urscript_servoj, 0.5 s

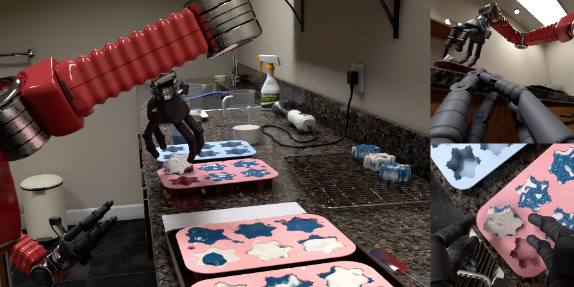R joints -54 136 62 118 -88 63 -28, 511 -159 992, 31 11 -95, 18 -98 -6, 75, tips 18 -46 147, 18 45 147, -18 46 146, -18 -45 147. L joints 38 25 -93 83 -147 -71 -85, 353 -64 861, 14 -72 68, -98 -19 0, 0, tips 18 -25 137, 18 -32 157, -18 -9 156, -18 9 156. Torso joints 391. Camera -421 -968 1293, 78 58 -23, 59 -81 -4
servoj([-0.9403, 2.3810, 1.0845, 2.0579, -1.5305, 1.1004, -0.4892]) # right
rq_move(103) # right
set_thumb([0.018, -0.046, 0.147]) # right
set_index([0.018, 0.045, 0.147]) # right
set_middle([-0.018, 0.046, 0.146]) # right
set_ring([-0.018, -0.045, 0.147]) # right
servoj([0.6629, 0.4391, -1.6210, 1.4452, -2.5730, -1.2443, -1.4768]) # left
rq_move(255) # left
set_thumb([0.018, -0.025, 0.137]) # left
set_index([0.018, -0.032, 0.157]) # left
set_middle([-0.018, -0.009, 0.156]) # left
set_ring([-0.018, 0.009, 0.156]) # left
set_torso([0.391])

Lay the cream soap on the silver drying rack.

servoj([-0.9778, 2.3682, 1.0326, 2.1074, -1.7023, 0.9984, -0.5288]) # right
rq_move(102) # right
set_index([0.018, 0.046, 0.147]) # right
set_ring([-0.018, -0.046, 0.147]) # right
set_thumb([0.018, -0.032, 0.131]) # left
set_index([0.018, -0.017, 0.155]) # left
set_middle([-0.018, -0.009, 0.155]) # left
set_ring([-0.018, 0.009, 0.155]) # left
